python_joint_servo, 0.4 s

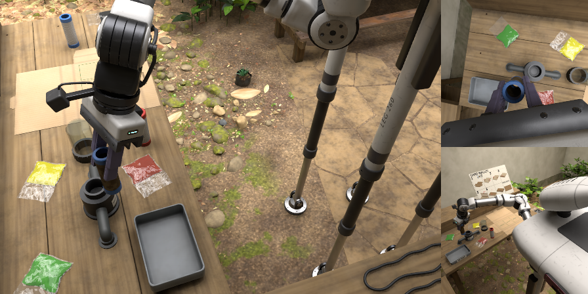R joints 23 109 -83 97 -86 80 48, 754 275 972, 32 17 -93, 48 -88 0, 31. Torso joints 538. Camera 660 751 1517, -14 -65 -75, -98 21 0
arm.servo_j([0.407, 1.907, -1.446, 1.697, -1.493, 1.399, 0.840])
arm.gripper.move(0.031)
torso.move(0.538)

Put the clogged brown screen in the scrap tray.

arm.servo_j([0.276, 1.914, -1.465, 1.785, -1.507, 1.376, 0.933])
arm.gripper.move(0.019)
